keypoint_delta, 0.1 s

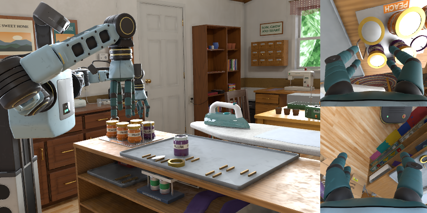R -104 130 886, 0 100 0, 0 0 100, 112, tips 19 -66 131, 19 66 131, -19 66 131, -19 -66 131. L -119 289 1753, 1 100 1, -54 -1 84, 65, tips 19 41 131, 19 -40 131, -19 -40 131, -19 40 131. Base. Camera 445, -1 14 99, 100 4 0

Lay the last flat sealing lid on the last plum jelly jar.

R500500500t500500500i500500500m500500500r500500500 L522501422474500472526499523t500501500i500500500m500500500r500500500 B500500500
